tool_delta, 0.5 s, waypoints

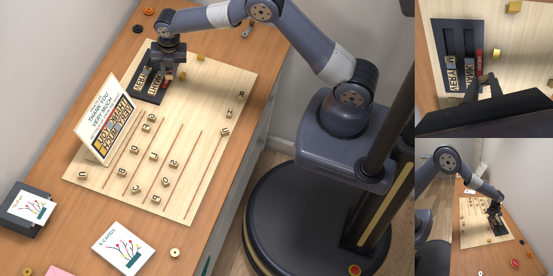R -63 1531 1254, 0 100 0, 100 0 0, 24. Base. Camera 1617, 3 84 55, 100 -4 0

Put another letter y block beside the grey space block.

R560480513501500537491 B500500500
